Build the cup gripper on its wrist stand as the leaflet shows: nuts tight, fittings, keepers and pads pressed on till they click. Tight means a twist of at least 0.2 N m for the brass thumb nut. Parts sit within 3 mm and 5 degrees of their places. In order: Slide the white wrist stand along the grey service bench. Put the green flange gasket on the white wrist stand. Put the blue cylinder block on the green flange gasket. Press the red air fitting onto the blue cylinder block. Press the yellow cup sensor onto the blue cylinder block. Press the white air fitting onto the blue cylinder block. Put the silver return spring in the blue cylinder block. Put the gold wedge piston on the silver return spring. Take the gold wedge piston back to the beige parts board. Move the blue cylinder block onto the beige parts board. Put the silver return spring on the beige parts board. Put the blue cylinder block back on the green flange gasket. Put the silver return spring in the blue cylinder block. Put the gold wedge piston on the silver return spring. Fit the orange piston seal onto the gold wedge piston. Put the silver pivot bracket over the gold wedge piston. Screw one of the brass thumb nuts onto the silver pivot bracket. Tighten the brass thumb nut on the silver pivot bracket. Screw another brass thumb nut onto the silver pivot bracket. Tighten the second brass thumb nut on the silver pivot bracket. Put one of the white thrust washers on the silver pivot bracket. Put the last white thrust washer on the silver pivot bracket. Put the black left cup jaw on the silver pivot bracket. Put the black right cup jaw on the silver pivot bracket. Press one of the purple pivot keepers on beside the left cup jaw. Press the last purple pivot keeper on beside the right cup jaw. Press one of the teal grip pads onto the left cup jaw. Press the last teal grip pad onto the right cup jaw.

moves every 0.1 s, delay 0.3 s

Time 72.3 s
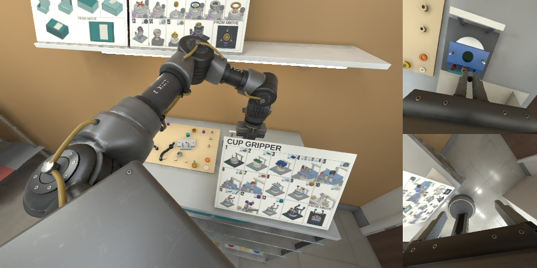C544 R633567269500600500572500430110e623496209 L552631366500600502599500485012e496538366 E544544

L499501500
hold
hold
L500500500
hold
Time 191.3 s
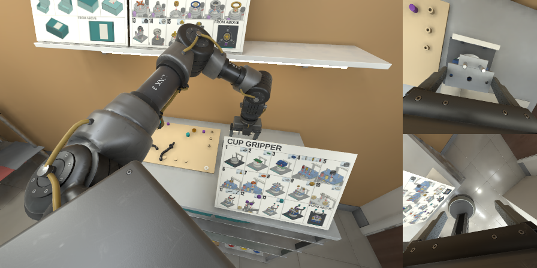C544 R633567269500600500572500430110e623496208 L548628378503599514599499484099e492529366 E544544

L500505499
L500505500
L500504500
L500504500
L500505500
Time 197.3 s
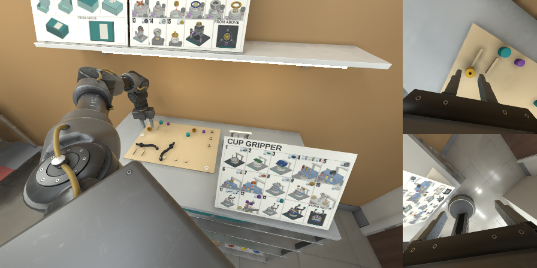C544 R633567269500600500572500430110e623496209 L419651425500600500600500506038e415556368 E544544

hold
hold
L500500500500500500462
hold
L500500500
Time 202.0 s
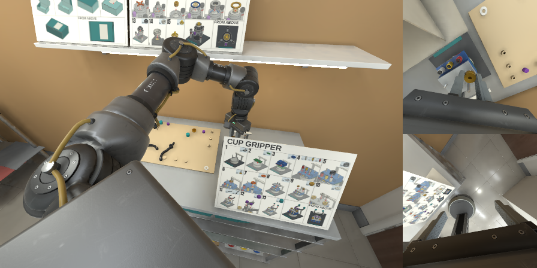C544 R633567269500600500572500430110e623496209 L538628378500600500442500582024e482537372 E544544

L500504500
L500505500
L500505500
L500505500
L500504500
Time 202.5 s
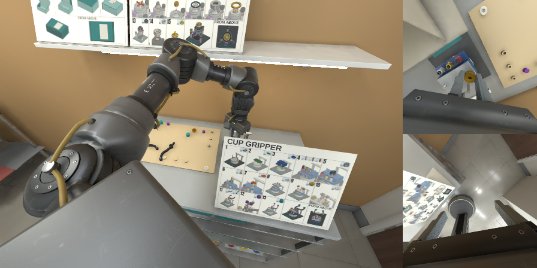C544 R633567269500600500572500430110e623496209 L538629378500600500442500582024e482538372 E544544

L500503500
L500503499
hold
hold
L500500499500523500500
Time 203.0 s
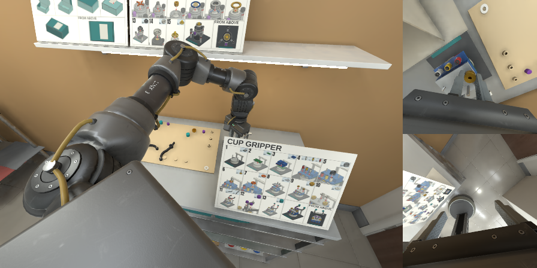C544 R633567269500600500572500430110e623496208 L538631378500600500442500582024e482539372 E544544

L500500499500546500500e502491498
L500500500500558500500
L500500500500559500500
L500500500500559500500
L500500500500559500500
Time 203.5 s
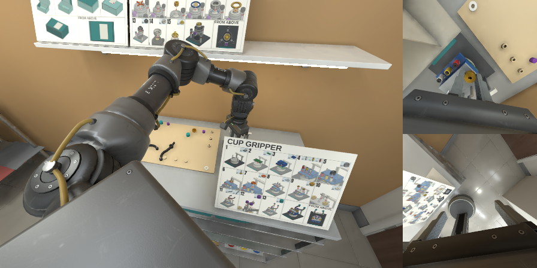C544 R633567269500600500572500430110e623496208 L538632378500600500469500595024e483538372 E544544

L500500500500559500500e501497499
L500500500500558500500e500501500
L500500500499558500500
L500500500499559500500e501501500
L500500500500559500500
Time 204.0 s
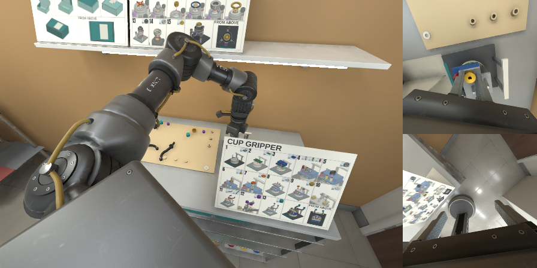C544 R633567269500600500572500430110e623496209 L538632378500600500566500575024e484534371 E544544

L500500500500556500500e499503501
L500500501500544500500
L500500500500529500500
L500500500500521500500
L500500500500520500500
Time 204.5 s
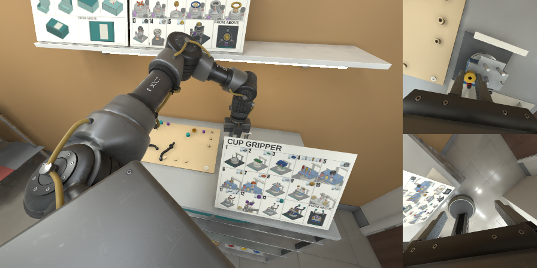C544 R633567269500600500572500430110e623496209 L538632378499600500597500475024e484534371 E544544

L501500500500520500500e499504501
L501500500500522500500
L501500500499534499500
L501500500499546499500e500499500
L501500500500541500500
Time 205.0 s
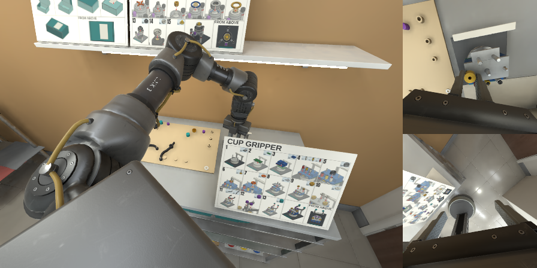C544 R633567269500600500572500430110e623496209 L538632378499600500580501439024e484534371 E544544

L501500500500529499500
L501500500500522499500
L501500500500520500500e498503501
L501500500500519500500
L501500500500522500500e498502501
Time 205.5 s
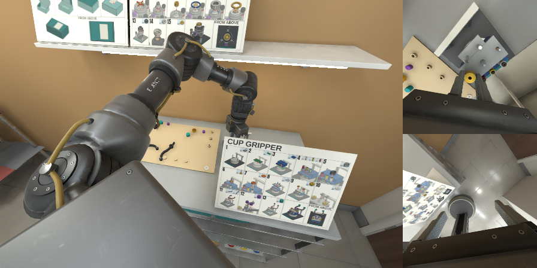C544 R633567269500600500572500430110e623496209 L538632378500600500530500405024e485533370 E544544

L501500500500535499500
L501500500499546499500e498501501
L501500500499541500500
L500499500500529500500
L500499500500522500500
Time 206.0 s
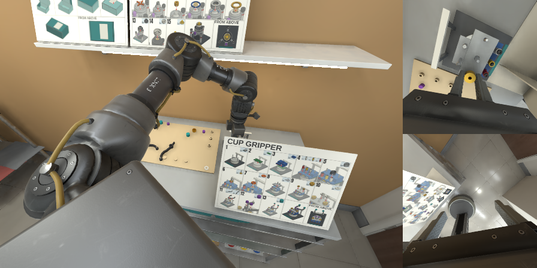C544 R633567269500600500572500430110e623496209 L538632378500600500482500402024e484534371 E544544

L500499500500520500500
L500499500500519500500e499503501
L500499500500518500500
L500499500500512500500e497506502
hold
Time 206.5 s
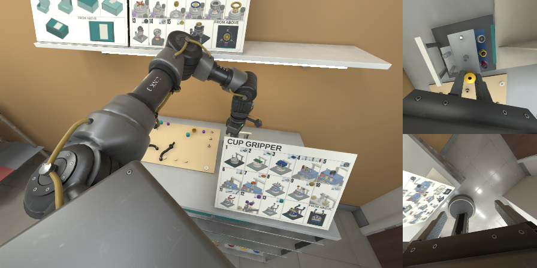C544 R633567269500600500572500430110e623496208 L538632378499600500441500420024e485533370 E544544

hold
hold
L500499500500500500515
L500499500500500500510
hold
L500500499
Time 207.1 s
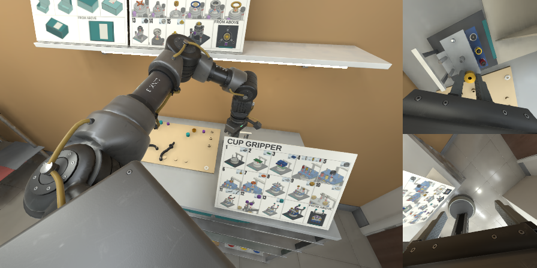C544 R633567269500600500572500430110e623496208 L538632378499600500428500431024e484535371 E544544

L500501499500487500500
L500501500500465500500
L500500500500449500500
L499500500500442500500
L499500500500441500500e497507502
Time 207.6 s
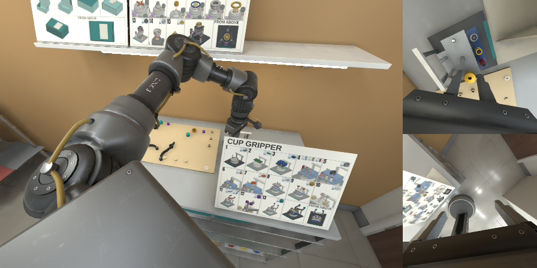C544 R633567269500600500572500430110e623496209 L538632378499600500437500422034e483536371 E544544

L500500500500442500500
L500500499500441500500e500500500
L500500499500441500500
L500499500500441501500e500500500
L500500500500442501500e501501500
